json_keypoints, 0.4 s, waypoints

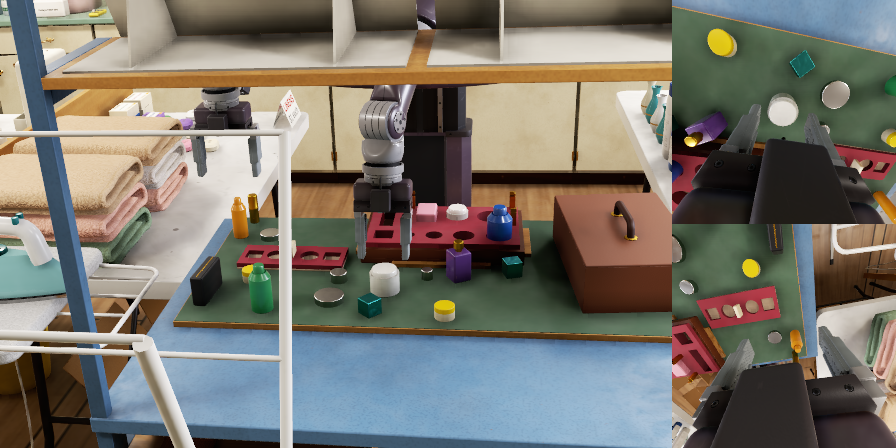R 471 -309 192, 0 0 -100, 0 -100 0, 94. L 600 -9 91, 18 -1 -98, 0 -100 1, 64. Base. Camera 1955 171 750, -90 -17 -40, -16 98 -6
{"right": {"points": [471.2, -308.6, 312.1, 471.0, -251.6, 192.1, 471.0, -365.6, 192.1]}, "left": {"points": [578.9, -7.8, 209.0, 599.9, -50.6, 91.1, 600.1, 33.6, 90.7]}, "base": [0.0, 0.0, 0.000]}

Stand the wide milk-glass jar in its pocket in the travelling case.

{"right": {"points": [470.9, -308.3, 312.3, 470.8, -251.3, 192.3, 470.8, -365.3, 192.3]}, "left": {"points": [578.8, -8.1, 200.1, 599.7, -50.8, 82.2, 599.9, 33.4, 81.8]}, "base": [-0.1, 0.0, 0.000]}
